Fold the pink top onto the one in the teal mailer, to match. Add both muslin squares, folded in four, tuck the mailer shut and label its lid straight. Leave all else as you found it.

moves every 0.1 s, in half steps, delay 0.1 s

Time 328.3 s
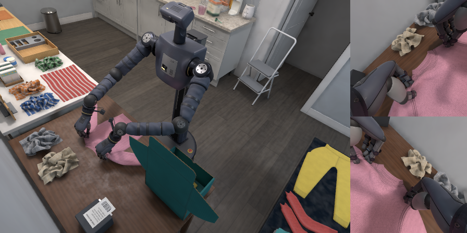C545 R391760455507600497454500411000t514547623i522550626m503546625r488547622l472549610e416716556 L423760425496600506584500554009t514478624i521455624m504453624r488453622l473451609e525707442

R499504498 Lt505459481i497518489m501510495
R499506498t507534478 Lt505461481m501509496
Rm503489494 Lt505461481m502508497
L502512499t505460480
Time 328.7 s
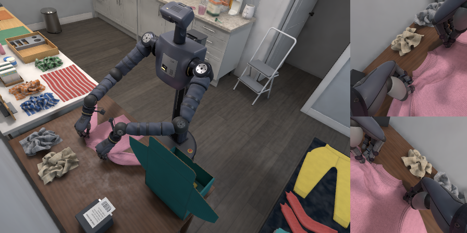C545 R391760454507600497454500411000t513550622i522549625m503546624r488546622l472549610e416716556 L423760425496600506584500554000t515469623i521455624m504456623r488453622l473451609e525707442

Lm501509495
Lt505460480
L502514499
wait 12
L503512496
hold
L501514497
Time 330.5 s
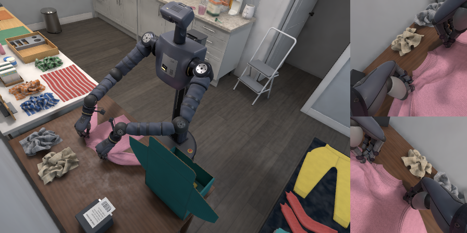C545 R391760455507600497454500411000t513550622i522549625m503546624r488547622l472549610e416716556 L423760425496600506584501554000t516468623i521454624m504456623r488453622l473451609e526707442

hold
hold
L502512499
hold
hold
hold
hold
L502514499
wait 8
L502512499
hold
hold
hold
R497494499t507533479r500501500
R496486500t505519489i497488494m501498497r499508501l498507501
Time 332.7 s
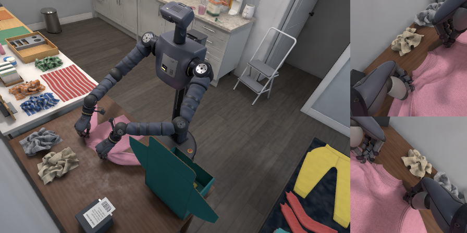C545 R391760455507600497454500411000t513550622i522549625m503546624r488547622l472549610e416716556 L423760425496600506584501554000t516468623i521454624m504456623r488453622l473451609e525707442

Rt502489501i500508500m500515501r499519501l498517502
Rt502469503i500526501m500526503r499527500l499524500
R499500498i501524500m500525503r500520500l502523499
Rt501474502i500519500m502514500r501509499l502514498
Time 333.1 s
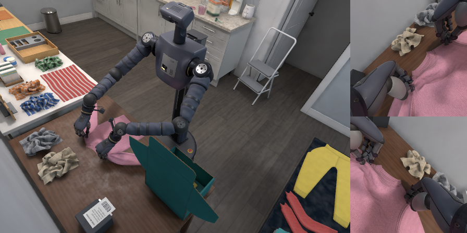C545 R390758455507600497454500411016t515534624i521565626m503564627r486569623l470569611e415716556 L423760425496600506584500554000t516468623i521454624m504456623r488453622l473451609e526707442

Rm501509498r501506499l502507499
hold
Rt500498500
Rr500502500l500501500
